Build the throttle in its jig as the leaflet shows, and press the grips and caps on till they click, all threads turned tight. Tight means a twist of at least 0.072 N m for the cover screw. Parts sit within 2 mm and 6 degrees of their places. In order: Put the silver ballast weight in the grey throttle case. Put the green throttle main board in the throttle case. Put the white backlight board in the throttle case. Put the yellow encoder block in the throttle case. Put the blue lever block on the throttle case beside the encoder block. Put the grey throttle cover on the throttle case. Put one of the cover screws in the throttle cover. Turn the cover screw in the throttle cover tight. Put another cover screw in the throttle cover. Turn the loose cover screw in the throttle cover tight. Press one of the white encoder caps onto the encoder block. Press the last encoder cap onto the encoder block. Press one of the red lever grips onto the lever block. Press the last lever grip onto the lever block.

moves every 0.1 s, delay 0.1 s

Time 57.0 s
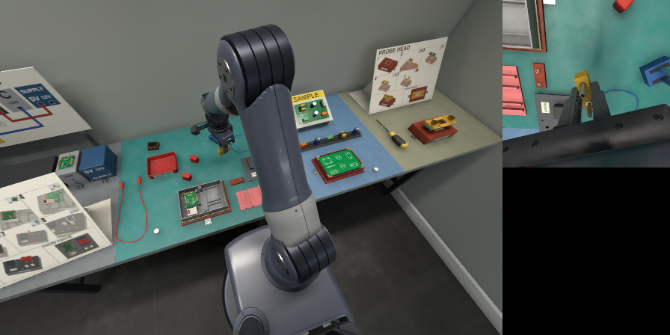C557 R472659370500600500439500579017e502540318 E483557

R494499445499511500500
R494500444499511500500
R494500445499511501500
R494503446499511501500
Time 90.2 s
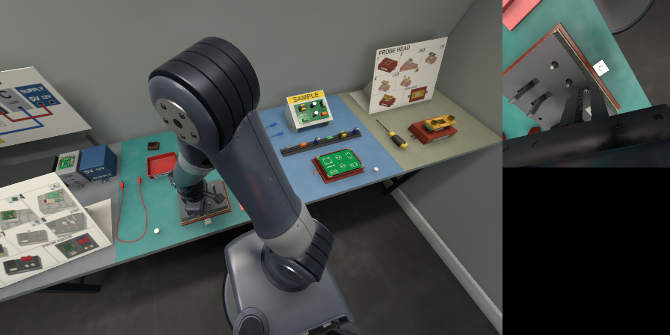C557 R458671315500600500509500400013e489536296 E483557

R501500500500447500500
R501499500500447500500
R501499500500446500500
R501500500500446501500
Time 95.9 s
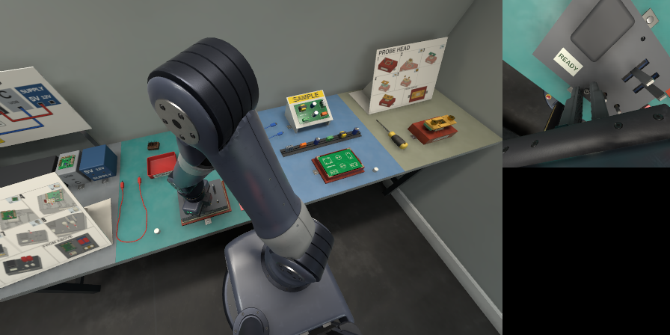C557 R457672315500600500512500599014e489536296 E483557

R501500500500448500500
R501499500500447500500
R501499500500446500500
R501500500500447500500
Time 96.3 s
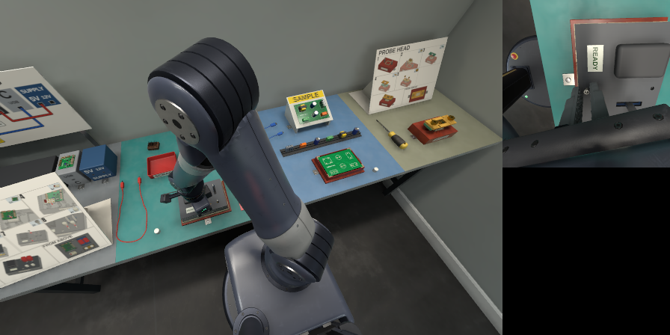C557 R457672315500600500437500578014e489536296 E483557

R501500500500447500500
R501499500500447500500
R501499500500447500500
R501500500500446500500
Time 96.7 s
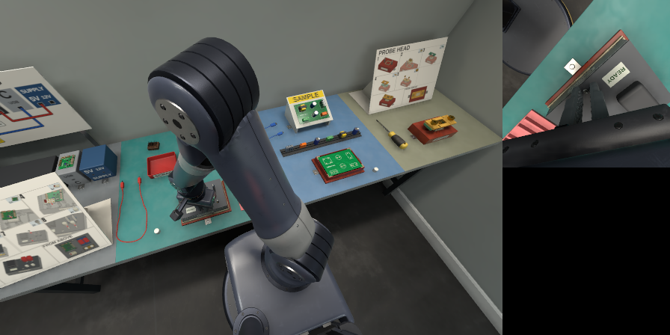C557 R457671315500600500400500508014e489536296 E483557

R501500500500447500500
R501499500500446500500
R501499500500446500500
R501500500500447500500
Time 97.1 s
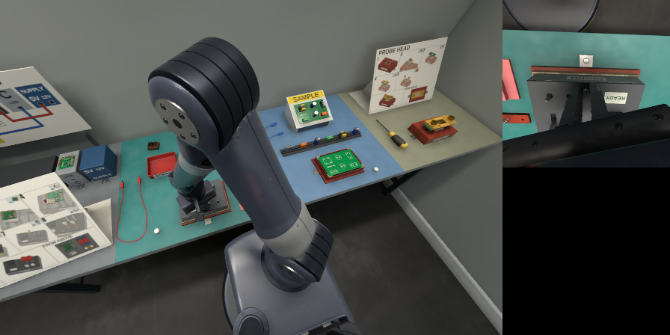C557 R457672315500600500426500433014e489536296 E483557

R501500500500447500500
R501499500500447500500
R501499500500446500500
R501500500500446500500
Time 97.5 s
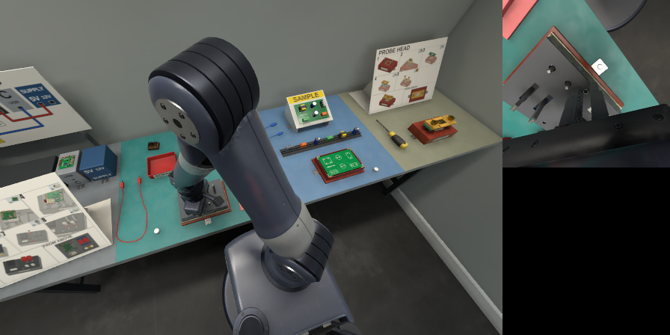C557 R458672315500600500498500400014e489536296 E483557

R501500500500446500500
R501499500500447500500
R501499500501447500500
R501500500501446500500
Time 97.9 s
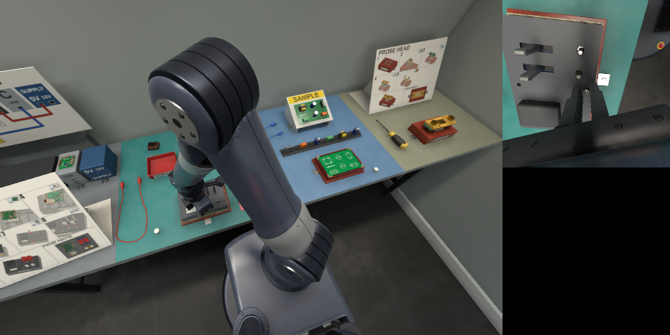C557 R458672315500600499571499430014e489536296 E483557

R501500500500446500500
R501500500500447500500
R501499500500447500500
R501499499500447500500
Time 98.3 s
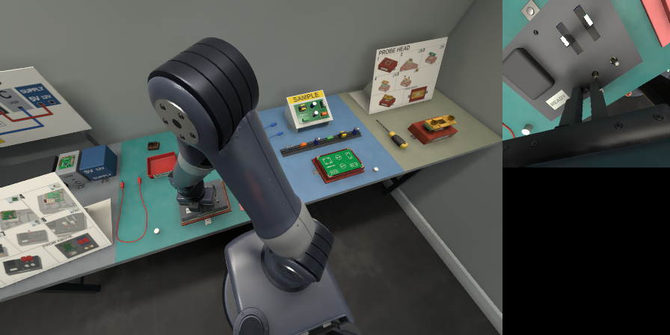C557 R458672315500600500600500505014e488536296 E483557

R501500500500449500500
R501500500500469500500
R501499500500490501500
R501499500
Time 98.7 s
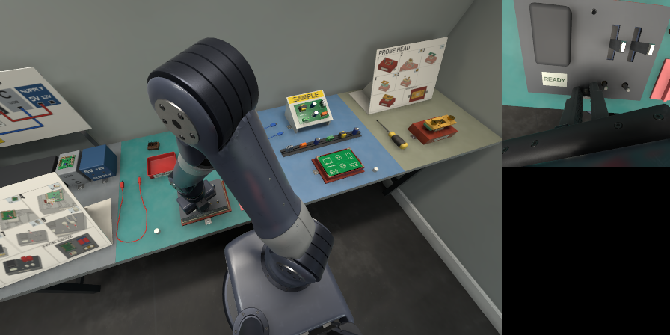C557 R458672315500600500576500565014e488536296 E483557

R501500500500500500486
hold
hold
hold
